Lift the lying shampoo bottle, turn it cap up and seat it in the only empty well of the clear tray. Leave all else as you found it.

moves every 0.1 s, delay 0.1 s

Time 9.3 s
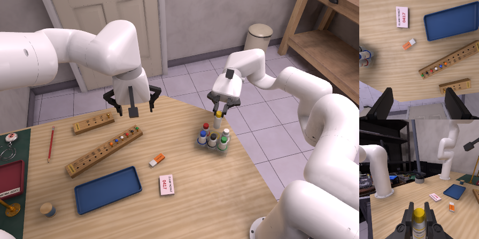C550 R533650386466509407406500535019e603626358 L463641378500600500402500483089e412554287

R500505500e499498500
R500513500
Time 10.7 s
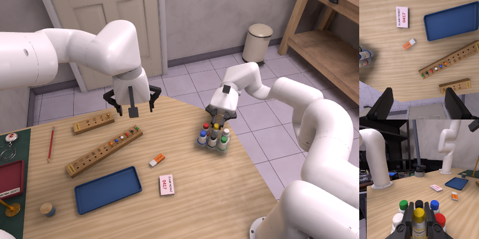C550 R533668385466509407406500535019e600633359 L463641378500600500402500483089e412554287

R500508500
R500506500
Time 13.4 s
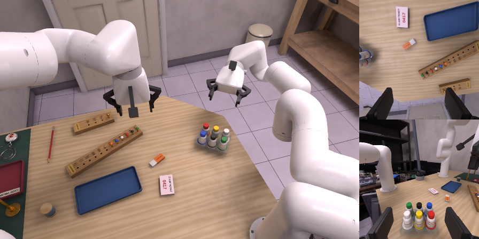C550 R538652400466509406406500534089e580630366 L463641378500600500402500483089e412554287

hold
hold
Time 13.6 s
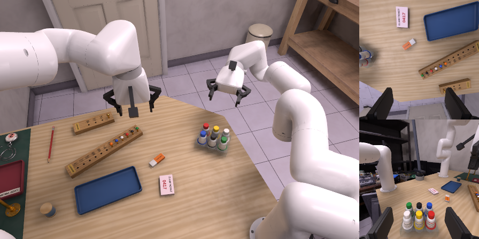C550 R538652399466509406406500534089e580630366 L463641378500600500402500483089e412554287

hold
hold
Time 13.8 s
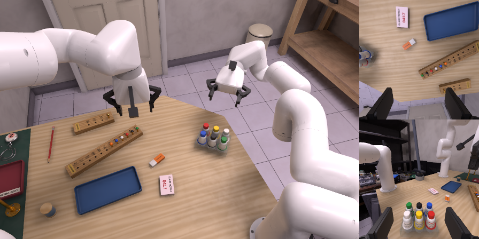C550 R538652399466509406406500534089e580630366 L463641378500600500402500483089e412554287

hold
hold
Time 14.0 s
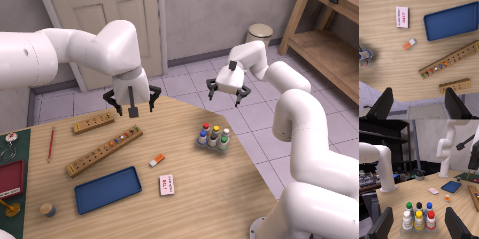C550 R538652399466509406406500534089e580630366 L463641378500600500402500483089e412554287

done
